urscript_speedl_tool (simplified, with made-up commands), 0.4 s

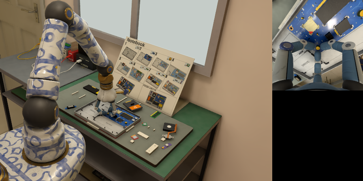R -83 779 1101, 7 100 0, -34 3 -94, 17, tips 0 -16 133, 14 8 132, -14 8 133. Base. Camera 812, 3 50 86, 100 -7 0

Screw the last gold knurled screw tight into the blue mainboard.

speedl(in_tool([0.000, 0.001, -0.004, 0.00, 0.01, -1.96]), a=5)
rq_move(225)
set_thumb([0.000, 0.000, 0.000])
set_index([0.000, 0.000, 0.000])
set_middle([0.000, 0.000, 0.000])
set_base([0.000, 0.000, 0.000])
